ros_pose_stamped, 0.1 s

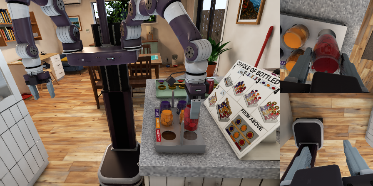R 358 -235 174, -1 0 -100, 19 -98 0, 67. L 502 456 163, 0 1 -100, 100 -1 -1, 57. Base. Camera 1000 312 480, -90 -9 -43, -7 100 -6
right_pose: {position: {x: 0.3581, y: -0.2353, z: 0.1740}, orientation: {x: -0.995, y: -0.096, z: 0.003, w: 0.000}}
right_gripper: {position: 0.0668}
left_pose: {position: {x: 0.5015, y: 0.4557, z: 0.1631}, orientation: {x: -0.711, y: -0.703, z: 0.000, w: 0.004}}
left_gripper: {position: 0.0567}
base: {forward: 0.0000, left: 0.0000, turn_left: 0.000}

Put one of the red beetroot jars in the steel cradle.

right_pose: {position: {x: 0.3580, y: -0.2359, z: 0.1739}, orientation: {x: -0.995, y: -0.096, z: 0.003, w: 0.001}}
left_pose: {position: {x: 0.5013, y: 0.4555, z: 0.1536}, orientation: {x: -0.708, y: -0.706, z: -0.004, w: 0.003}}
left_gripper: {position: 0.0469}
